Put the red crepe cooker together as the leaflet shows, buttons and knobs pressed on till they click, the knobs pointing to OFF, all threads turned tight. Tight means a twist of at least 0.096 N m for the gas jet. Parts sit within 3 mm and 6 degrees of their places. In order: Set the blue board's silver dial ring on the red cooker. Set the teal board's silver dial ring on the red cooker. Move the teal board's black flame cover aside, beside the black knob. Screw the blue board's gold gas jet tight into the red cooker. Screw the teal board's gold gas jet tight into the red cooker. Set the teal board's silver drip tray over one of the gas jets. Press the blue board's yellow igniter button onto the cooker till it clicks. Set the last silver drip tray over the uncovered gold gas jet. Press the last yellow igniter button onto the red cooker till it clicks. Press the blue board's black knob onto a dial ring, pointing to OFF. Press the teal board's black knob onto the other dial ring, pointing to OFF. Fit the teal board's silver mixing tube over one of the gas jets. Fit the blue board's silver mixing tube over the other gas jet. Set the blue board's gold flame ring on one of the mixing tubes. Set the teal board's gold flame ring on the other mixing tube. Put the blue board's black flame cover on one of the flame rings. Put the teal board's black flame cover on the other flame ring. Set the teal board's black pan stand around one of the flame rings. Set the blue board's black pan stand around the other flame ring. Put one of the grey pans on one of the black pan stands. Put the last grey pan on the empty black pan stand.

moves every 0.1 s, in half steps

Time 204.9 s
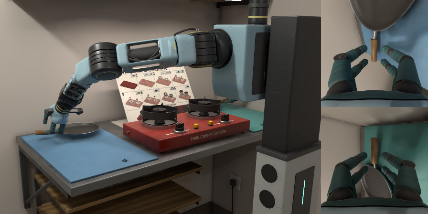C513 R596598732466569564550571450030t519477631i519523631m481523631r481477631e652536633 L392598579448569551534571438030t519523631i519477631m481477631r481523631e462524496

R483530531 L476532525
R483532531 L475534528
R487526525 L479528522
R490520517t500506500i500494500m500495500r500506500 L485520515t500494500i500506500m500505500r500493500
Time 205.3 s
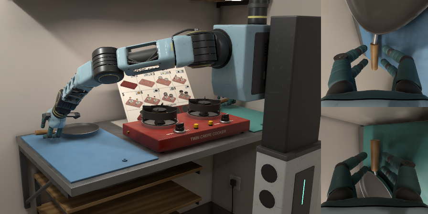C513 R593604738466569564550571450030t519477631i519523631m481523631r481477631e642540635 L388604583449569551534571438030t519523631i519477631m481477631r481523631e463528505

R495512509t500512500i500488500m500489500r500512500 L492514506t500488500i500512500m500511500r500488500
Rm500489500 Lm500511500
R499502498t500504499i500492498m500493498r500507498 Lt500496498i500507497m500507498r500492497
Rt500516491i500473485m500475487r500525486 Lt500485491i500527485m500525487r500475486
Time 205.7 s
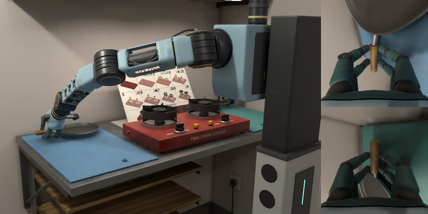C513 R593605739466569564550571450016t519484632i519516632m481516631r481484631e638542636 L387605584448569551534571438016t519515631i519483632m481483631r481515631e463530508

Rt500528482i500459470m500460472r500540471 Lt500474483i500542470m500540472r500461471
Rt500531480i500457466m500458468r500544466 Lt500470481i500545464m500543466r500457465
Rt500532479i500455462m500457465r500545463 L504500498t500470481i500546462m500544464r500456463
Ri500455461m500456464r500545462 Lt500470480i500546461m500544463r500456462
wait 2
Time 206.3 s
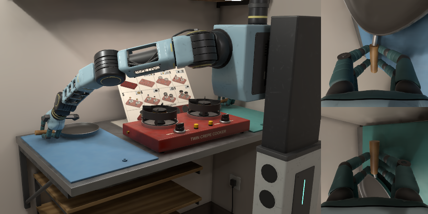C513 R593605739466569564550571450013t519486630i519514631m481514630r481485630e638542636 L387605584448569551534571438012t519513629i519485630m481485630r481514630e463530509

R500476496498502501500 L507476491
R503452492496504500500 L512450482499496498500
R509422481492514501500 L525420461498490494500
R516402465487522501500 L543404441497482488500
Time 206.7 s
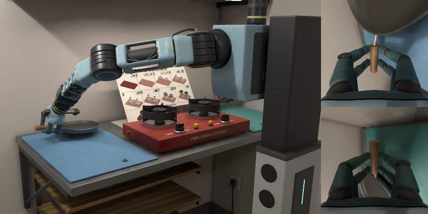C513 R593598738469571564548569446013t519486629i519514630m481515630r481486630e642539636 L388598581448570548536569438013t518514629i519485630m481485630r481513630e462525503

R523396451483532501500 L561402423498472484500
R527402441481538501500 L576406417497464482500
R531414433481542501500 L587418418494460481500
R531426429481542501500 L598426423495458483500
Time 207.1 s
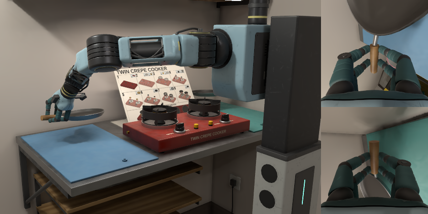C513 R598583729483577562535563431013t519486629i519514630m481515630r481486630e653531634 L401584568446576535554564445013t518514629i519485630m481485630r481513630e464518485

R531434422483544501500 L607434430495456483500
R531440418485544500500 L614442435496456484500
R530444412487544499500 L621448443496454486500
R530448410487544499500 L626454450495454489500
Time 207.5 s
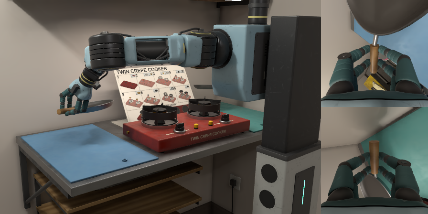C513 R603574716499582558518557420013t519486629i519514630m481515630r481486630e660526631 L419574558445581519570558459013t518514629i519485630m481485630r481513630e467516474

R526452407488544498500 L631458456494454492500
R524458406490546498500t500531480m500456462 L634464464495454493500
R523462404495546498500 L637468469496454495500e490488528
R522464402497546497500e509488496 L637472476497454497500e481482547
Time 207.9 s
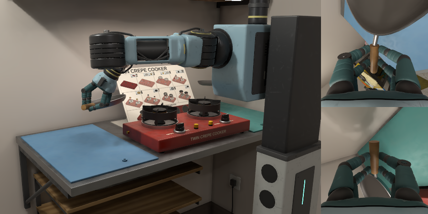C513 R608568700515583553498554416013t519486629i519514630m481515630r481486630e664522629 L441569552444583502580555476013t518514629i519485630m481485630r481513630e468515473

R519466399498546496500e508492494 L640474483495454498500
R517470400498546496500e502496499 L640478487494454500500
R514470399500546496500 L641480496494454502500
R512474400502544495500 L642484502494454507500t500470481m500545462r500456463e480468640
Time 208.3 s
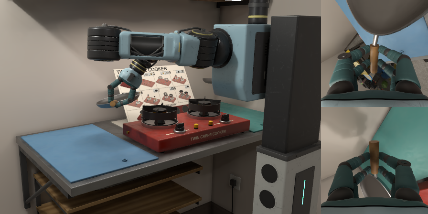C513 R611563684531582547478555419013t519486629i519514630m481515630r481486630e665521628 L464566550445582485583555496013t518514629i519485630m481485630r481513630e463511486

R511476402506542493500 L636486509495458509500e492458653
R509480407506540493500e487494510 L628488512495460509500e509446657
R504482416506536493500e486468512 L614490513498464510500e524442646
R504486427506530493500e484448513 L597494514498468510500e534446629
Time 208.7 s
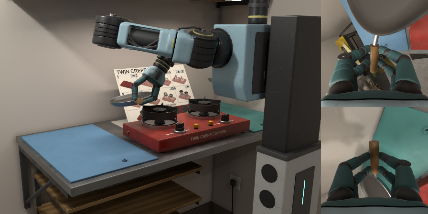C513 R613560670544579542464559427013t519485629i519514630m481515630r481486630e664520629 L484564553445578470579560512013t518514629i519485630m481485630r481513630e463504511

R504486436507526495500e485434511 L584496515497474508500e540452611
R507486439507524495500e484430509 L578496515497476508500e547458602
R508486430508528494500e475418508 L591498525498472510500e567452615
R508486414512534493500e463408509 L607500538497466514500e596444631
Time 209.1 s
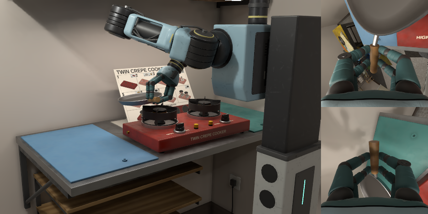C513 R614559659553576539457563435013t519486629i519514630m481515630r481486630e661509631 L497564556446574460573565521013t518514629i519485630m481485630r481513630e470496530

R511486400513538490500e454408508 L621502552498468516500e624440637
R513488391515536489500e449416508 L625504561499472513500e643446625
R511494396512528493500e453440507 L611506560500480511500e629466598
R506500409509518496500 L591506551e601490571
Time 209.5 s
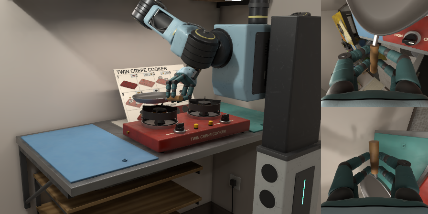C513 R616558643563570534451570449013t519485629i519514630m481515630r481486630e654496632 L516564566447568450564571529013t518514629i519485630m481485630r481513630e491488551

R499502435 L560504536
R497502462
R498500484500502500500
Rt500531481m500455462
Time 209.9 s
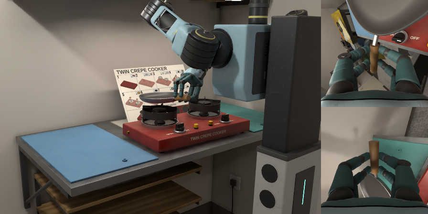C513 R616558637565569533450571450013t519485629i519514630m481515630r481486630e650494633 L521565570448568449563571530013t518514629i519485630m481485630r481513630e498488556

hold
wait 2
R498496496503500503500
hold
Lt501470482m500545461
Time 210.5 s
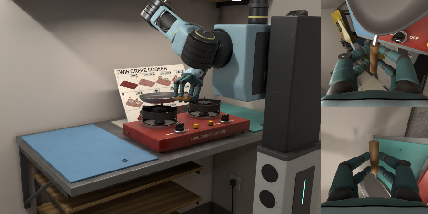C513 R616558637565569533449571450013t519485629i519514630m481515630r481486630e650494633 L522565570448569449564571530013t518514629i519485630m481485630r481513630e498488556

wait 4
L498498496
hold
hold
L498510496507498506500
L500522496512498508500
